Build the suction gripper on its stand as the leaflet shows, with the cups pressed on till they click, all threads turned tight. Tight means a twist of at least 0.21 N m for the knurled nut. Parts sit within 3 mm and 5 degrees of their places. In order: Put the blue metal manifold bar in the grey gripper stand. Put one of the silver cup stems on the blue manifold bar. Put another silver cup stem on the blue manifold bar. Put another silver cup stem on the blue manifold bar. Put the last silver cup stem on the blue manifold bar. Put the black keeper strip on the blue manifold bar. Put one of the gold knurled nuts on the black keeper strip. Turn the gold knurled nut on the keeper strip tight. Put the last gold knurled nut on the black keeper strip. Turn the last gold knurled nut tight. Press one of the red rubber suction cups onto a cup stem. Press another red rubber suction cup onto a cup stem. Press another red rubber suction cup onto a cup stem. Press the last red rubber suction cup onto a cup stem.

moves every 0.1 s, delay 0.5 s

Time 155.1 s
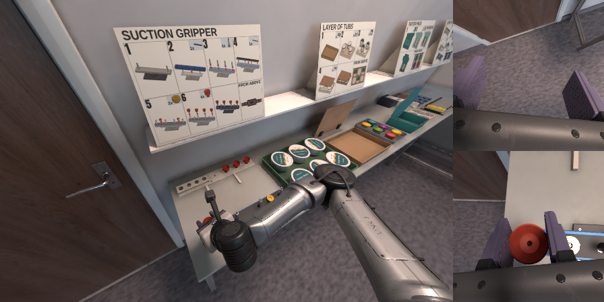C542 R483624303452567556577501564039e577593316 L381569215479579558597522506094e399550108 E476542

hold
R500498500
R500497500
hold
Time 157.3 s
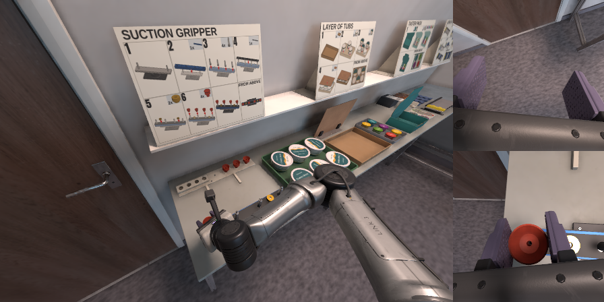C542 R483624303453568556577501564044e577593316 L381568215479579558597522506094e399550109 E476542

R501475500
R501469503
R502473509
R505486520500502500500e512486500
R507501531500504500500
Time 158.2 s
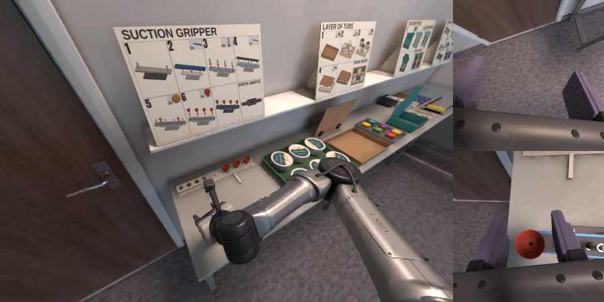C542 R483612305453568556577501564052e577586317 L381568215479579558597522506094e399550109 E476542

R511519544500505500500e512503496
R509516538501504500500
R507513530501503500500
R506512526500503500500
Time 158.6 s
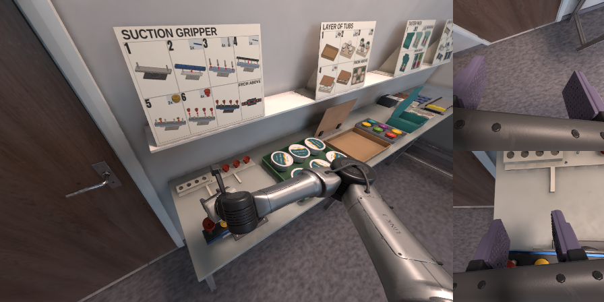C542 R487616321457569558580500560052e586587316 L381568215479579558597522506094e399550109 E476542

R508514533500504500500
R510517542500504500500
R511519547500504500500e498504500
R511520547500505500500e495503501
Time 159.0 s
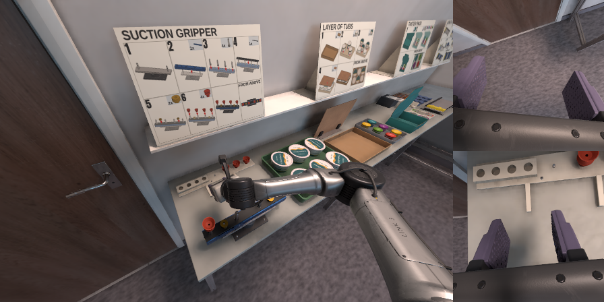C542 R491624339461569561584500554052e591589314 L381569215479579558597522506094e399550109 E476542

R511520547500505500500
R511519544500505500500
R509515535500504500500
R505510524
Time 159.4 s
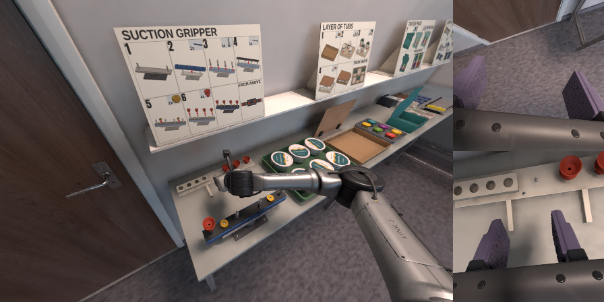C542 R495630353464569563587500550052e592591313 L381569215479579558597522506094e399550109 E476542

R502505512500501500500
hold
hold
hold
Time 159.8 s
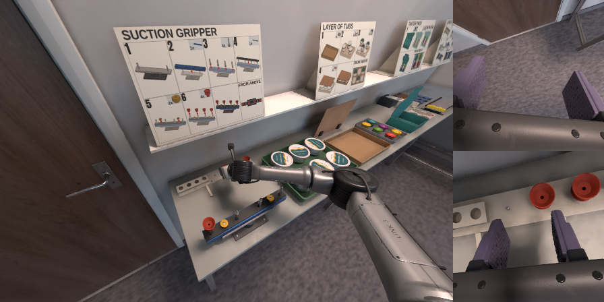C542 R500638373469569565590500543052e589593314 L381568215479579558597522506094e399550109 E476542

hold
R498506504
R496513509
R493519514
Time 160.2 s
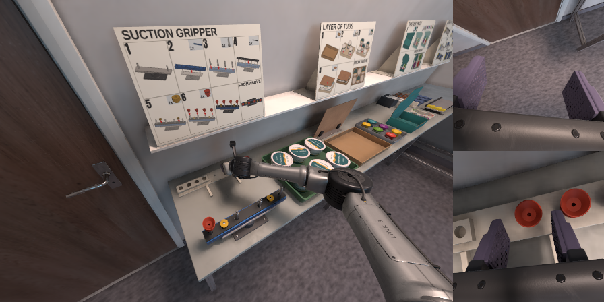C542 R501641380470569566591500541052e587594314 L381568215479579558597522506094e399550109 E476542

R492521516
R492520515
R494516512501501500460e484505501
R497509507501501500460
R498503504500500500460
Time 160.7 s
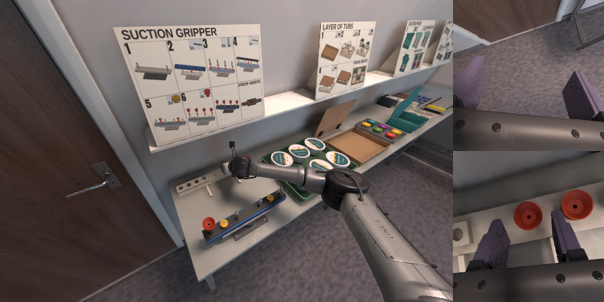C542 R500644381470569566591500541052e585596314 L381568215479579558597522506094e399550109 E476542

R500501502
hold
R500500500500500500460
R500500500500500500490
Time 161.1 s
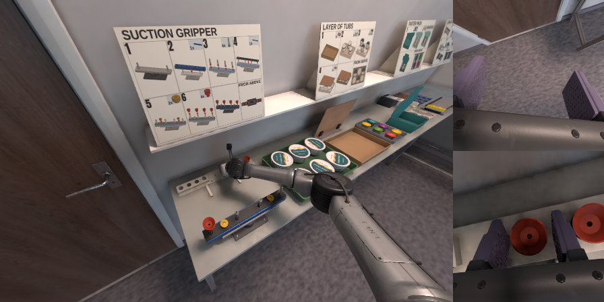C542 R497652388471569566591500541052e578599314 L381568215479579558597522506094e399550109 E476542

R501501500500500500490
R501501500500500500490
R501501500500500500490
R500501500500500500490
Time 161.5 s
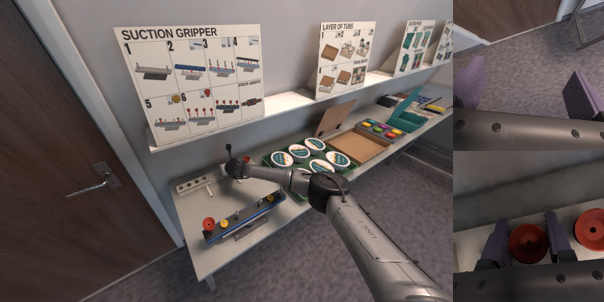C542 R497653389471569566591500541039e576599315 L381568215479579558597522506094e399550109 E476542

R500501500500500500490
R500501500500500500490
R500501500500500500490
R500501500500500500490
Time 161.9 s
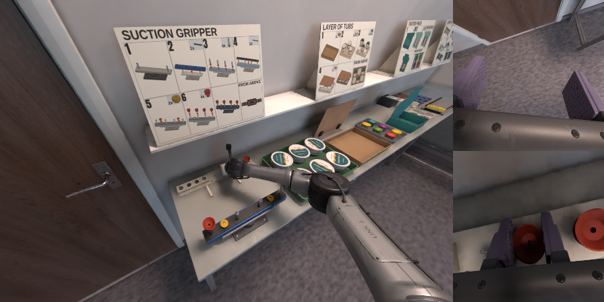C542 R497653389470569566591500541032e577599315 L381568215479579558597522506094e399550109 E476542

R500501500500500500490
hold
hold
R500489499
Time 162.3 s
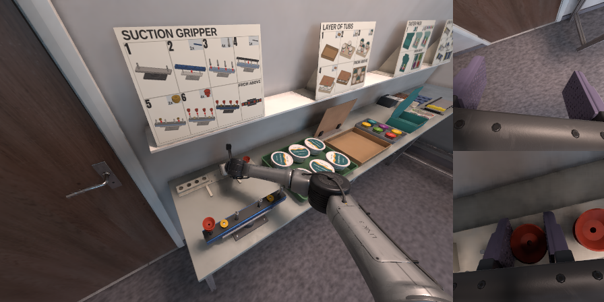C542 R497653389470569566591500541037e577600315 L381568215479579558597522506094e399550109 E476542

R501479497
R502474488
R503478476500499500500
R505479461500498500500
R506479452500497500500e531490495
R507479448500497500500e528489495
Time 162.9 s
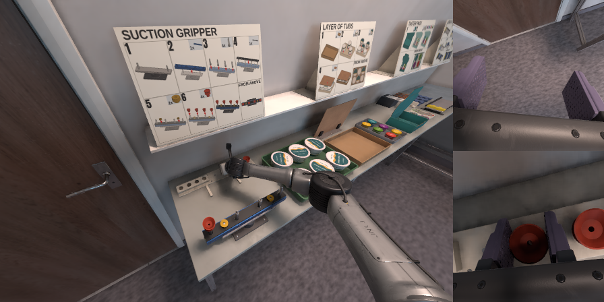C542 R497650388470569566591500541038e577599315 L381568215479579558597522506094e399550109 E476542

R506479449500497500500e524490495
R506481454
R505484460499498500500
R504487467499498500500
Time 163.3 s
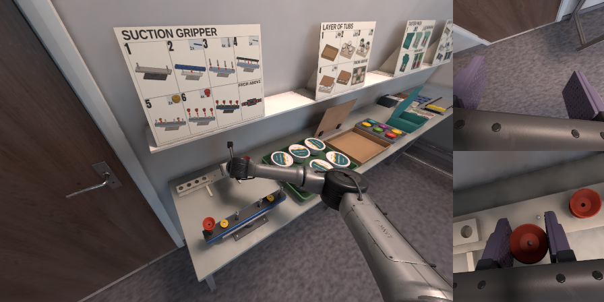C542 R499640376469569566591500542039e585595314 L381568215479579558597522506094e399550109 E476542

R503488469
R504485462500498500500
R506482453500497500500e510491497
R507480448500497499500
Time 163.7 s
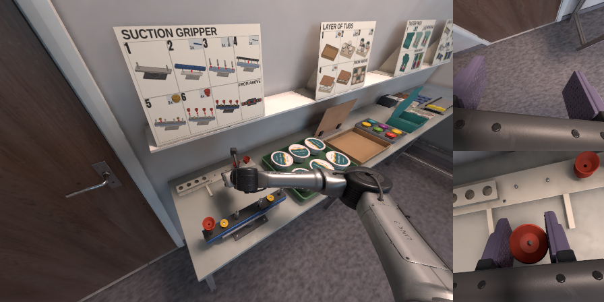C542 R501631356467568565589500546039e596591312 L381568215479579558597522506094e399550109 E476542

R507480449500498499500
R505483455499498500500
R504490462499498500500
R503502476e498501501
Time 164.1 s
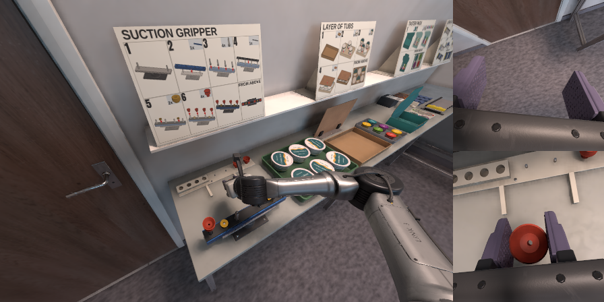C542 R503625341465568564588500548039e601590310 L381568215479579558597522506094e399550109 E476542

R501511488
R500510496
hold
R500501500
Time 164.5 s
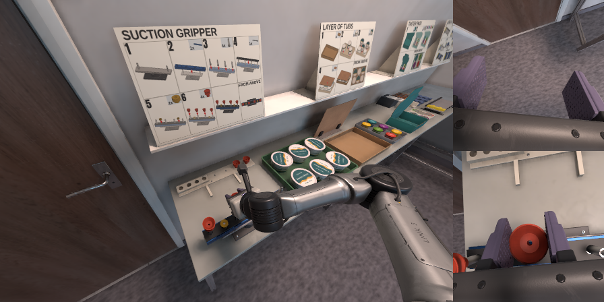C542 R506618320463569562586500551039e603587310 L381569215479579558597522506094e399550109 E476542

hold
hold
R500500501
R499501502
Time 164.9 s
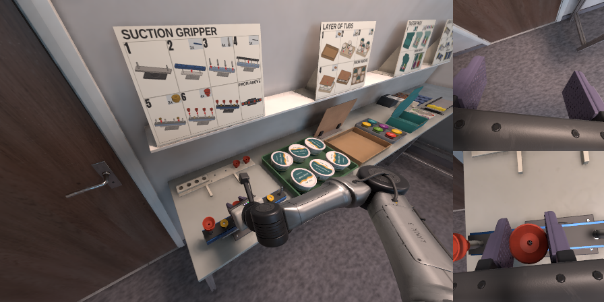C542 R506620315463569562586500552039e602588310 L381568215479579558597522506094e399550109 E476542

R500503501
R500504500
R500505500
R500506500
R500506500
R500505500
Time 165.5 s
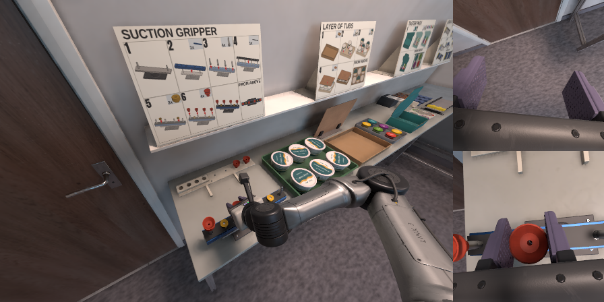C542 R506621316463569562586500552039e602588310 L381568215479579558597522506094e399550109 E476542

R500506500
R500509500
R500511499
R500500499500500500500
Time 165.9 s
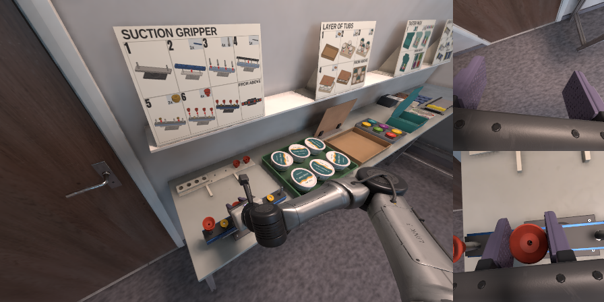C542 R506623316463569562586500552039e602590310 L381568215479579558597522506094e399550109 E476542

hold
hold
hold
hold
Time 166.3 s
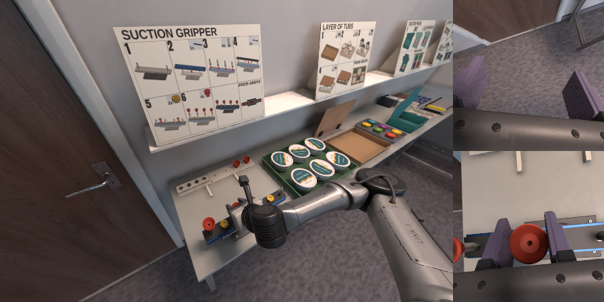C542 R506623316462568562586500552039e602591309 L381568215479579558597522506094e399550109 E476542

hold
R500499500500500499500
R500498500
hold
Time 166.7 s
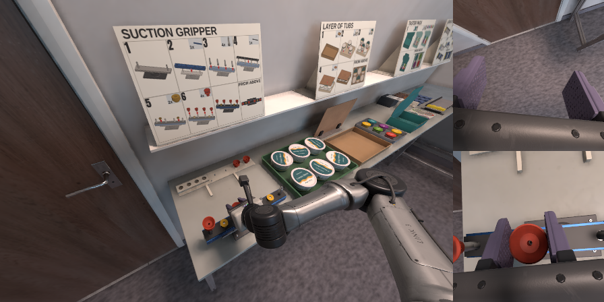C542 R506623316462568562586500552039e602591310 L381568215479579558597522506094e399550109 E476542

hold
hold
R500500500
hold
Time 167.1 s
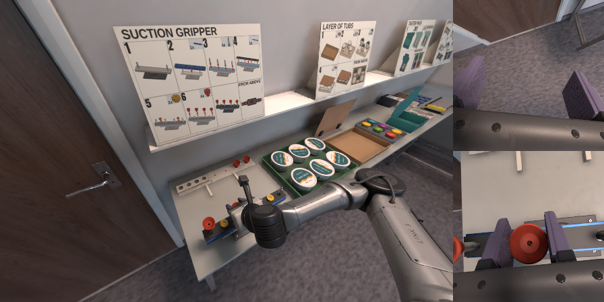C542 R506623316463569562586500552039e602590310 L381568215479579558597522506094e399550109 E476542

hold
hold
R500500500500500500514
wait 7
R500495500
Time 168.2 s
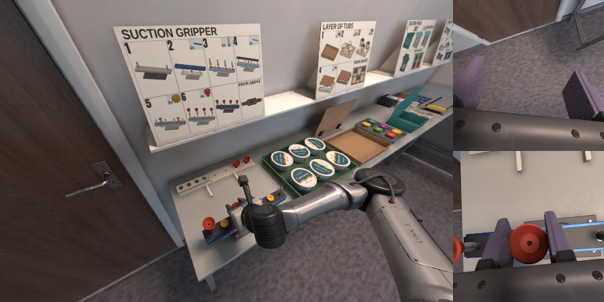C542 R506623316463569562586500552039e602591310 L381568215479579558597522506094e399550109 E476542

R501483500
R501473502
R501470506
R502476513
R503493526499501500500
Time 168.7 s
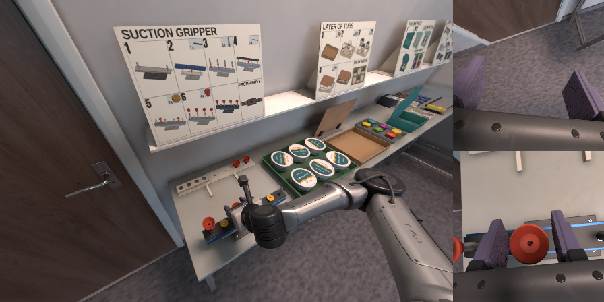C542 R506623316463569562586500552053e602591310 L381568215479579558597522506094e399550109 E476542

R505509537e512500494
R506519546500502500500e513504494
R507523549e509505495
R507525550500502500500e504506497
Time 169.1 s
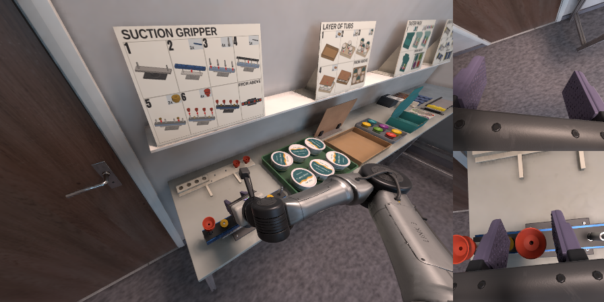C542 R506614317463569562586500552053e602586310 L381568215479579558597522506094e399550109 E476542

R506521546500502501500
R505517536
R504515530501501500500
R504515532501502500500
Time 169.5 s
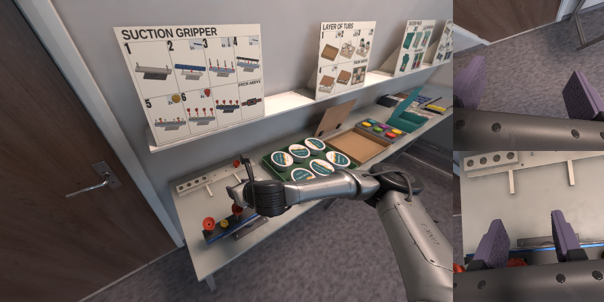C542 R508615331464569562586500550053e607585308 L381568215479579558597522506094e399550109 E476542

R505518539500502500500
R506522546500502500500
R506523549500502500500e487505505
R506524550500502500500e484504506
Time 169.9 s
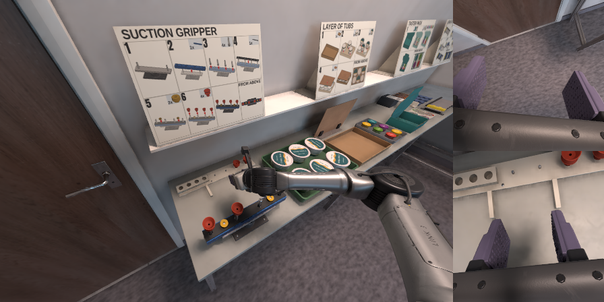C542 R511624350465569563588501548053e608587307 L381568215479579558597522506094e399550109 E476542

R506521546
R505517536500501500500
R503511523
R501506510500501500500
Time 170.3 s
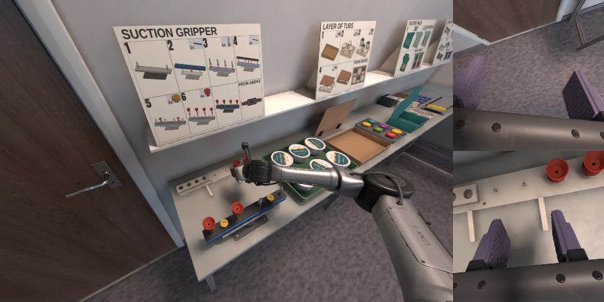C542 R513631366467569564589500546053e605590308 L381568215479579558597522506094e399550109 E476542

R501502503
hold
hold
R497505504501500500500
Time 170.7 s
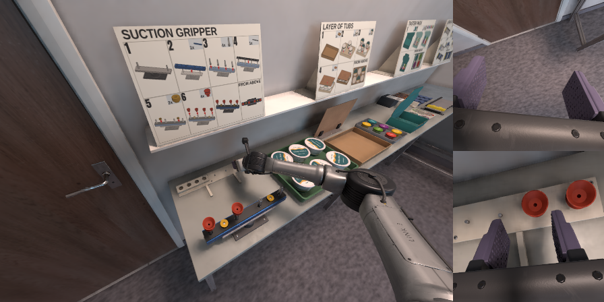C542 R515640385468569564590501544053e598592311 L381568215479579558597522506094e399550109 E476542

R495511509
R492517514
R492519517
R493518515
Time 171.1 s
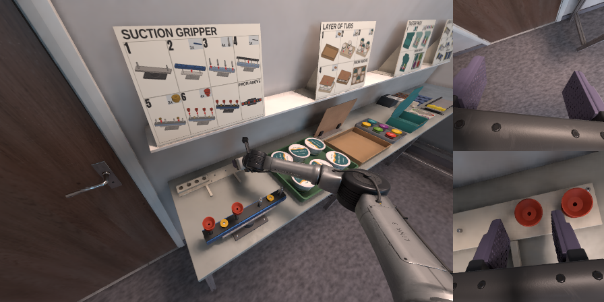C542 R516642387468569565590501543053e596593312 L381568215479579558597522506094e399550109 E476542

R495515511501501500460
R497509507501501500460
R498504503500500500460
hold
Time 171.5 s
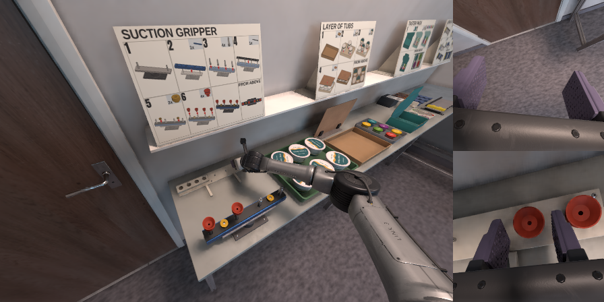C542 R513647392468569565590500543053e592595312 L381568215479579558597522506094e399550109 E476542

R500500500500500500460
R500500500500500500460
R500501500
hold
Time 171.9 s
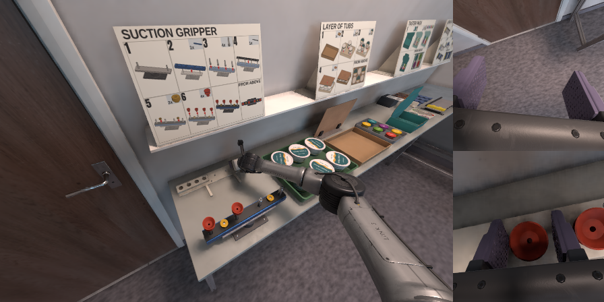C542 R511652396469568566590500543053e585599313 L381568215479579558597522506094e399550109 E476542

hold
hold
hold
hold
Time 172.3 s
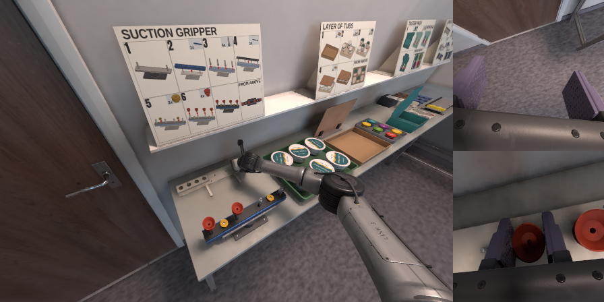C542 R511652396469569566590500543031e585599313 L381568215479579558597522506094e399550109 E476542

hold
hold
R500490500
R501479498e507487502
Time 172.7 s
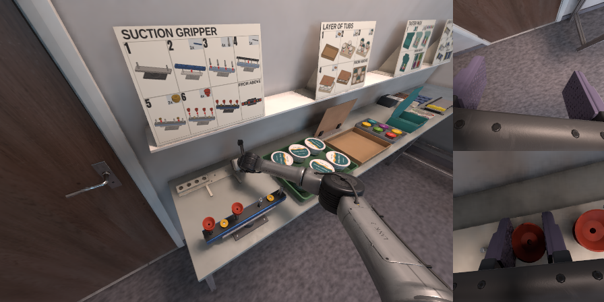C542 R511652396469569566590500543034e585599313 L381568215479579558597522506094e399550109 E476542

R503474489e516484500
R507477478
R510479464500501500500
R512480455
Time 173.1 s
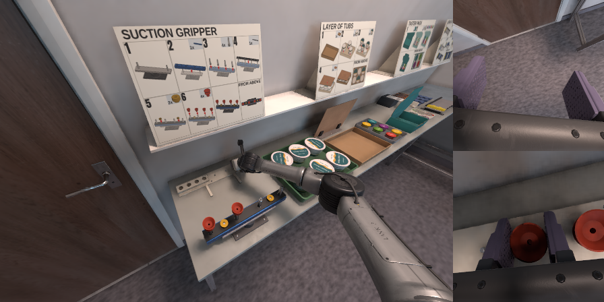C542 R511652396469569566590500543038e585599313 L381568215479579558597522506094e399550109 E476542

R513479451500501500500
R513479452
R512482457499501500500e526491489
R510485463e520491491
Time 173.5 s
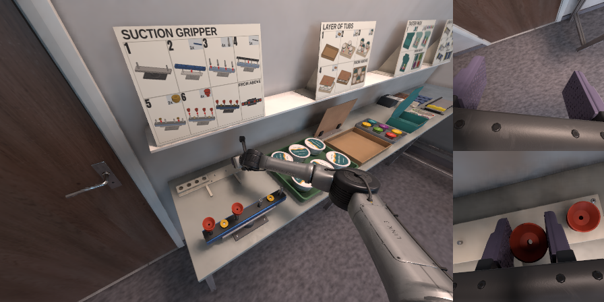C542 R513642390469568566590500543038e591594313 L381568215479579558597522506094e399550109 E476542

R508487469500501500500e517492492
R508487471500501500500
R509484465500501500500
R512481456500501500500
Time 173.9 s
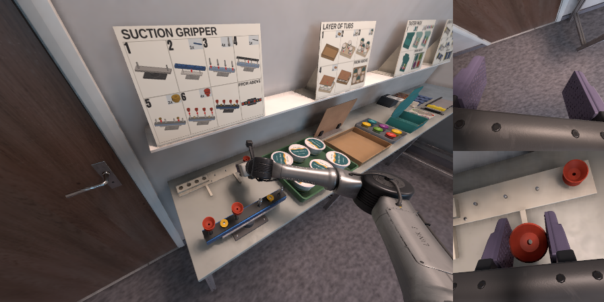C542 R519633370470568567591500541039e606591308 L381568215479579558597522506094e399550109 E476542

R513479451500502500500
R513480452e518491489
R511483458e514490491
R509490466499501500500
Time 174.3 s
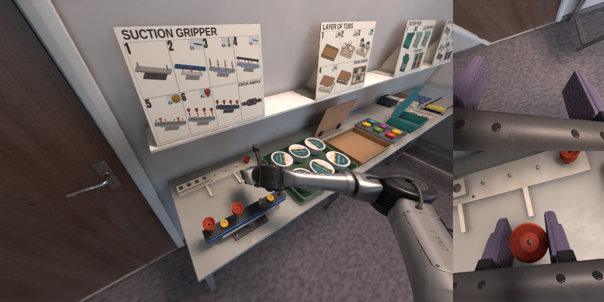C542 R522627356471568567592500540039e614588304 L381568215479579558597522506094e399550109 E476542

R506502478
R503512489
R501511496
hold
